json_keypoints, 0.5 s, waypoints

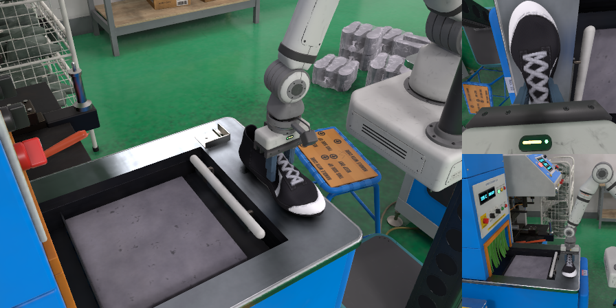R 112 430 892, 0 0 -100, -2 100 0, 33. Camera -467 910 1509, 68 -42 -61, -52 -85 0
{"arm": {"points": [112.0, 430.0, 1011.7, 112.2, 403.7, 891.7, 111.0, 456.7, 891.8]}}

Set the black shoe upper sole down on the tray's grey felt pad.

{"arm": {"points": [112.6, 433.6, 1033.6, 113.1, 407.5, 913.7, 111.9, 459.3, 913.6]}}
